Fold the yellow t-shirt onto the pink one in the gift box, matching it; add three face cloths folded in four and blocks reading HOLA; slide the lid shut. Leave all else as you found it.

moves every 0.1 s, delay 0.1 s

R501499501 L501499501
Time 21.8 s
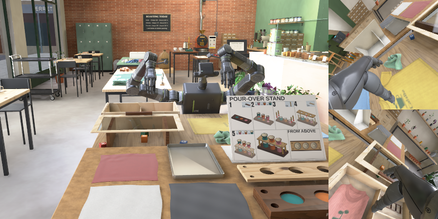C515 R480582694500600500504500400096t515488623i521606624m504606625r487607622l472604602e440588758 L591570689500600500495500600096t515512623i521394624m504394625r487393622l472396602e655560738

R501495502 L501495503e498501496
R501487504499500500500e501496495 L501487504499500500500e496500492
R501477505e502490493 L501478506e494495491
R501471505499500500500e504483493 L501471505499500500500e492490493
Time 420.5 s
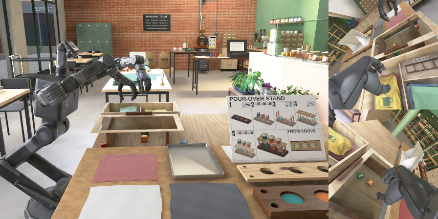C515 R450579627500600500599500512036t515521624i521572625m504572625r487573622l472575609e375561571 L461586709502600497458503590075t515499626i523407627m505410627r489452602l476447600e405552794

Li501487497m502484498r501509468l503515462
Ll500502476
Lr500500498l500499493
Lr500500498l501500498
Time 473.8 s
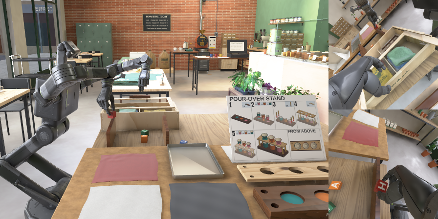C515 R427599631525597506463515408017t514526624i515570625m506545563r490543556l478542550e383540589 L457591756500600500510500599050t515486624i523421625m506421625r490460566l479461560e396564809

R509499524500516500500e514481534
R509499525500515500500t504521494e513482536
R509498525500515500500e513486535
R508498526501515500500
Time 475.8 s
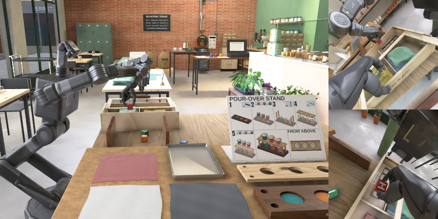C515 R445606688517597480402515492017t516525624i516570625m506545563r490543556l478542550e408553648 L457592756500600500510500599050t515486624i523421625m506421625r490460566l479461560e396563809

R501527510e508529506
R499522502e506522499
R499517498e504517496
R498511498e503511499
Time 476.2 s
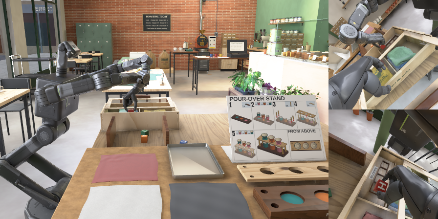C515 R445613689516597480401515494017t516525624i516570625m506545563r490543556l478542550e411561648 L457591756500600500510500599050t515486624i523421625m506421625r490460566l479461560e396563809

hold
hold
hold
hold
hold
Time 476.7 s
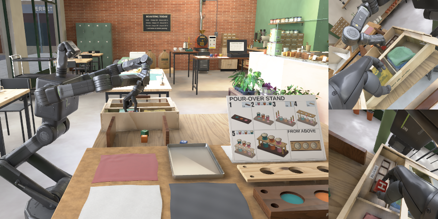C515 R445615689516597480401515494017t516525624i516570625m506545563r490543556l478542550e411563648 L457591756500600500510500599050t515486624i523421625m506421625r490460566l479461560e396564809

hold
hold
R498499498
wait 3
R499499499
R499500498
R500500497
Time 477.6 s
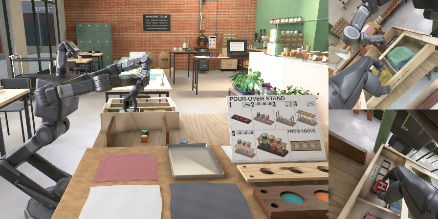C515 R445615689516597480401515494017t516525624i516570625m506545563r490543556l478542550e411563647 L457592756500600500510500599050t515486624i523421625m506421625r490460566l479461560e396564809

R500502496500499500500
R500502496
R499504497
R499504499
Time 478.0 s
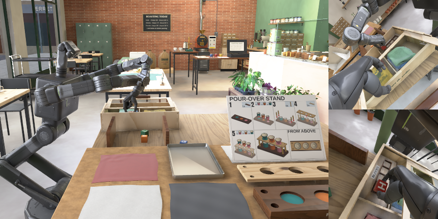C515 R446616688516597480401515493017t516525624i516570625m506545563r490543556l478542550e411563647 L457592756500600500510500599050t515486624i523421625m506421625r490460566l479461560e396564809

R499505499
R499504500e500507501
R499498499e500501503
hold
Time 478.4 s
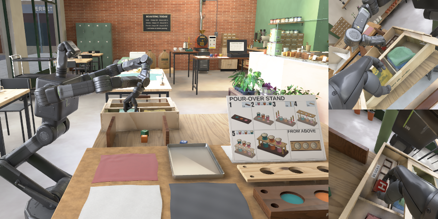C515 R446618688516597480401515493017t516525624i516569625m506545563r490543556l478542550e411565647 L457591756500600500510500599050t515486624i523421625m506421625r490460566l479461560e396564809

hold
hold
R498499499
hold
hold
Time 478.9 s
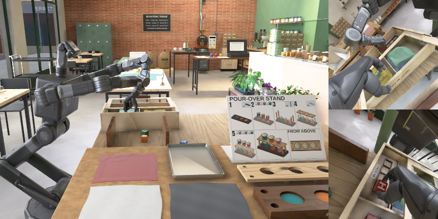C515 R446617688516597480401515493017t516525624i516569625m506545563r490543556l478542550e411564647 L457591756500600500510500599050t515486624i523421625m506421625r490460566l479461560e396564809

R498499500500499499500
hold
R497499500500498500500
R497499500
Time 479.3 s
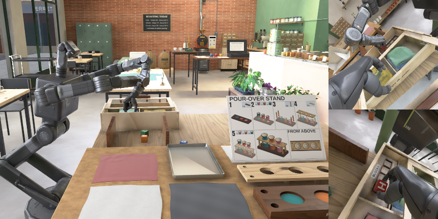C515 R445617688517597480402515492017t516525624i516569625m506545563r490543556l478542550e411564647 L457591756500600500510500599050t515486624i523421625m506421625r490460566l479461560e396564809

R497500500
R498501500
R499503499e501509500
R499504499e502511500
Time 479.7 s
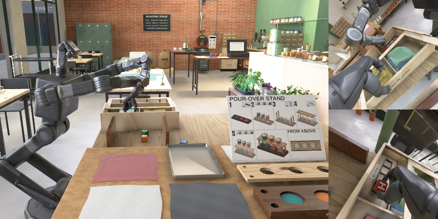C515 R445618688517597480402515491017t516525624i516569625m506545563r490543556l478542550e411565647 L457591756500600500510500599050t515486624i523421625m506421625r490460566l479461560e396564809

R499504499e501510500
R499504499
R498503499
R498503499
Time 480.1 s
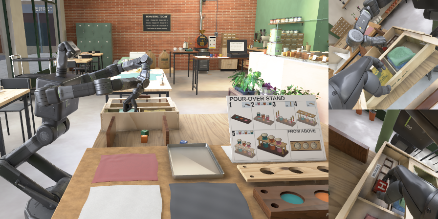C515 R445620688516597480402515491017t516525624i516569625m506545563r490543556l478542550e412567646 L457591756500600500510500599050t515486624i523421625m506421625r490460566l479461560e396564809

R499501499
hold
hold
Rt500512497i501488497
Rt500501500i500499500
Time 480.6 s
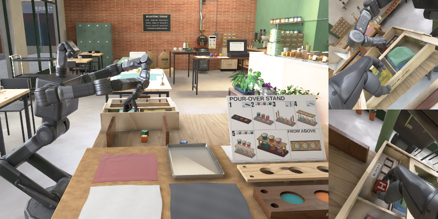C515 R445621688516597480402515491018t516524624i515570625m506545563r490543556l478542550e412568646 L457592756500600500510500599050t515486624i523421625m506421625r490460566l479461560e396564809

Rt500499500i500501500
Rt500499500i500502500
Rt500499500i500502500
Rt500498500i500502500
Rt500497500i500503500
R498499499t500497500m500500501
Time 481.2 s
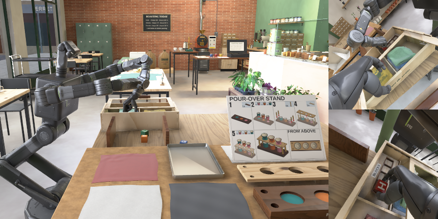C515 R445621688516597480402515491022t516522624i515573625m506545563r490543556l478542550e412568646 L457592756500600500510500599050t515486624i523421625m506421625r490460566l479461560e396564809

Rt500497500i500501500m500499505r500499502l500499501
Ri500501500m500499506r500498506l501498505
Rm500500506r500498505l501497505
Rm500500506r500498507l501498506
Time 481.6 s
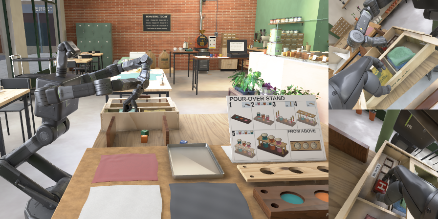C515 R445621688517597480402515491026t516519624i515575625m506544568r490541560l479540554e412568646 L457591756500600500510500599050t515486624i523421625m506421625r490460566l479461560e396564809

R499499499m500499505
Rm500499504r500499504l500500503
hold
Rl500500502
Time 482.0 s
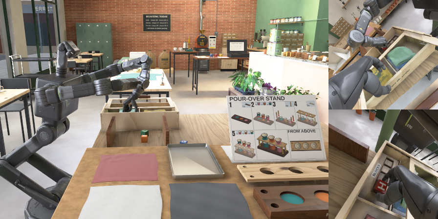C515 R445621688517597480402515491026t516518624i515575625m506543574r490540565l478539559e412568646 L457591756500600500510500599050t515486624i523421625m506421625r490460566l479461560e396564809

Rr500500501
R499498499
R499491499
R499482499
R498471500e495479506 L498498498
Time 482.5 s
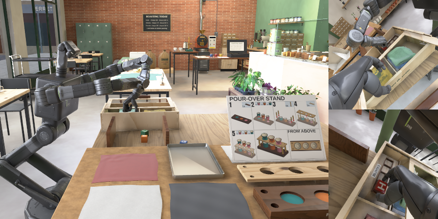C515 R445617688517597480402515491026t516518624i515575625m506544574r490540566l478539560e412566646 L457592756500600500510500599050t515486624i523421625m506421625r490460566l479461560e396564809

R498465500e492470510 L498498497
R498464499e490466512 L498498496
R498471498500499500500e490473510 L498499496
R497479495501497500500e493479504 L499499495500501499500
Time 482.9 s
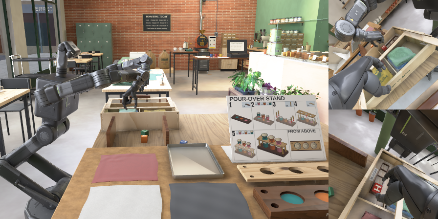C515 R445604688517597480402515490026t516518624i515575625m506544574r490540566l478539560e408554649 L457591755500600500510500599050t515486624i523421625m506421625r490460566l479461560e396564809

R497484491501495500500e494484498 L499499493
R496487485501492500500e495485490 L499498491
R495489481501489501500e496488486 L499499490500501499500
R495489477501487501500 L500497489
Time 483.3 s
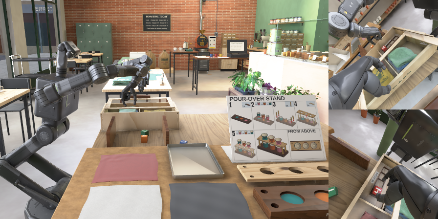C515 R444600684518597484403515481026t516518624i515575625m506544574r490540566l478539560e406547646 L457591752501600500512500599050t515486624i523421625m506421625r490460566l479461560e397564808

R494490474501485501500 L500498488500501499500
R493491471501483502500 L500499487500501499500
R492492470501482502500 L500499487499502499500
R492493469501481502500e489483475 L500498486499502498500
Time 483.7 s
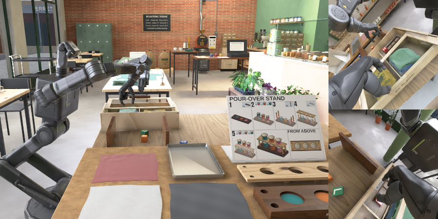C515 R442597672519598490411513457026t516518624i515575625m506544574r490540566l478539560e404543635 L458591747502600499514500599050t515486624i523421625m506421625r490460566l479461560e398563806

R493493469501481502500e487481477 L500498485500502498500
R492493469501481502500e488484477 L499498484
R492495470501482502500 L500499484500502499500
R493494471500483502500 L501500483500502499500
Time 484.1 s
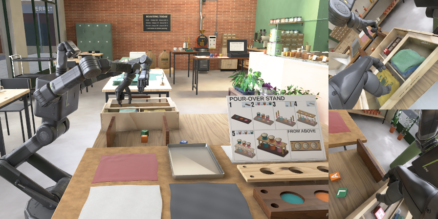C515 R439595662518598496422512438026t516518624i515575625m506544574r490540566l478539560e399537625 L458591742504600500516500599050t515486624i523421625m506421625r490460566l479461560e400563804

R493494473500484502500e488491479 L501499482500502498500
R493494475500484501500e485486483 L500499482500502498500
R492494476500485501500e483483486 L500498481499502498500
R492493476500485501500e482483486 L500498478499503498500
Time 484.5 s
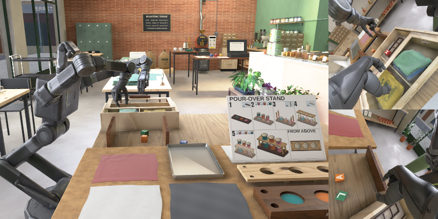C515 R437593651517599500439510421026t516518624i515575625m506544574r490540566l478539560e394532617 L459591734507600499519500598050t515486624i523421625m506421625r490460566l479461560e403562801

R491494476500486502500e484488484 L501500476500503499500
R492494476500486502500 L501501474500503499500
R492495476499486502500 L502501473500503498500
R491495476499485501500 L502500471499504498500
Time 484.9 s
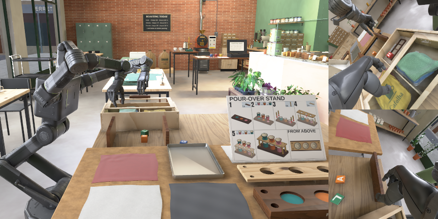C515 R434591643514599503453509412026t516518624i515575625m506544574r490540566l478539560e387528609 L460592725508600499523500597050t515486624i523421625m506421625r490460566l479461560e407562795

R490495477499485501500 L502499470500504498500e510495481
R490494477500486501500 L502500469500504498500
R490495477499486502500 L502501469500504497500
R490495477499486502500 L503502468499504498500
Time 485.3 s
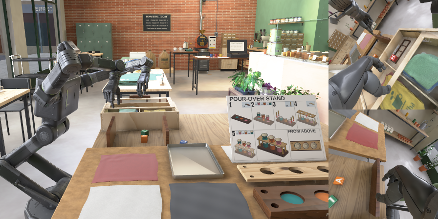C515 R430589633511599504474507404026t516518624i515575625m506544574r490540566l478539560e381528599 L462592712511599498529499596050t515486624i523421625m506421625r490460566l479461560e411561787

R490496478499485502500 L503501468499504498500
R490496478499486501500e481503478 L503501467499504498500
R490496478499486501500e480503479 L502501468500504497500e510497474
R490495478499486501500 L502502468500504497500e508496474
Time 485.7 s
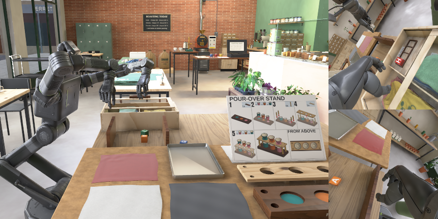C515 R427588625508600505491506401026t516518624i515575625m506544574r490540566l478539560e374530590 L463593700513599497534499594050t515486624i523421625m506421625r490460566l479461560e416561778

R491495479499485501500 L502501469500504497500
R491496480499485501500 L502502469499504498500
R491497480498486501500 L502503470499504498500
R491496480498486501500 L502503470499504498500
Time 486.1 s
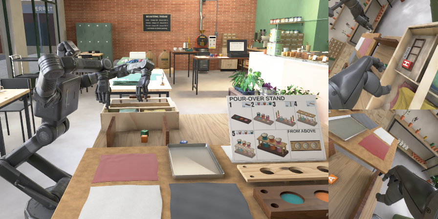C515 R423587615506600505514504401026t516518624i515575625m506544574r490540566l478539560e366533581 L465595687516599495539498592050t515486624i523421625m506421625r490460566l479461560e419560767

R491495481498486501500 L502502470499504498500
R490495482498485501500 L502502470499504498500
R490496482498485501500 L502503470500504497500e502500470
R491496482498485501500 L502504469500504497500e502499466
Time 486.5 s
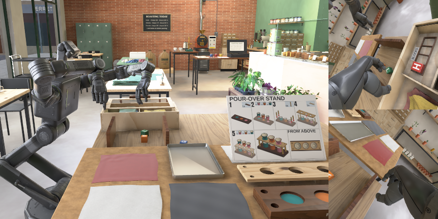C515 R420586608503600504533502406026t516518624i515575625m506544574r490540566l478539560e358538573 L466596674518598494544497590050t515486624i523421625m506421625r490460566l479461560e421561755

R491496482498485501500 L503504469499503497500e501501467
R491495483498485501500 L502505469499503498500e500504465
R491496484498485501500 L502506471499504498500
R491496485498486501500e484526484 L501506473499504498500
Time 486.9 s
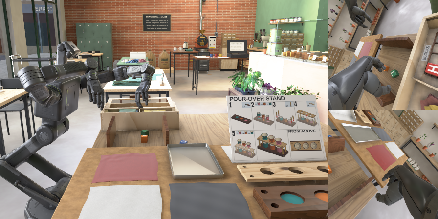C515 R417584601501600502550501413026t516518624i515575625m506544574r490540566l478539560e349545566 L467598663520598492548497588050t515486624i523421625m506421625r490460566l479461560e421562742

R491497485498486501500e486531484 L502509475499503498500
R493498485499487500500 L502511478499502498500
R494498487499487500500 L502513482499502498500
R494498488500488500500e486524491 L501519486499502498500
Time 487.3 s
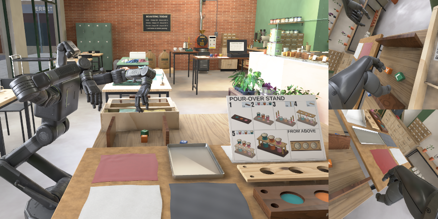C515 R414584594500600500567500425026t516518624i515575625m506544574r490540566l478539560e343556561 L469603653522597490552497586050t515486624i523421625m506421625r490460566l479461560e420565731

R493498490500488500500 L500528489
R495499490500490500500 L500534491500501499500
R496498492499492499500 L500535493
R497498495500494500500 L499528496499500499500
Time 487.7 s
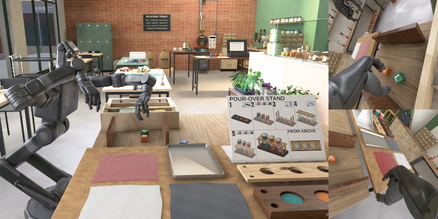C515 R413584590500600500576500435026t516518624i515575625m506544574r490540566l478539560e338563558 L469617649523597490552496585050t515486624i523421625m506421625r490460566l479461560e420572727

R497499497500495500500 L499522498
L499511500
hold
hold
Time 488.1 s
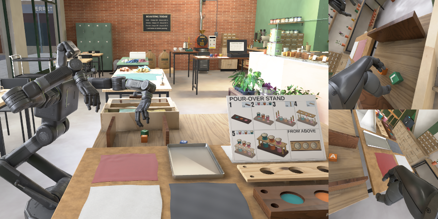C515 R412584589500600500578500437026t516518624i515575625m506544574r490540566l478539560e337565558 L469621648524597489552497585050t515486624i523421625m506421625r490460566l479461560e420576728

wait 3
R499498503 L499498502
R499498504 L499498503
Le500496499
hold
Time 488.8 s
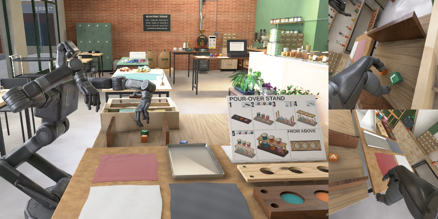C515 R412584590500600500578500437026t516518624i515575625m506544574r490540566l478539560e337565558 L469621649524597489552497585050t515486624i523421625m506421625r490460566l479461560e421576728

hold
hold
L499503501t500499500
L498508501t500494500i500502500m500503499l500500499
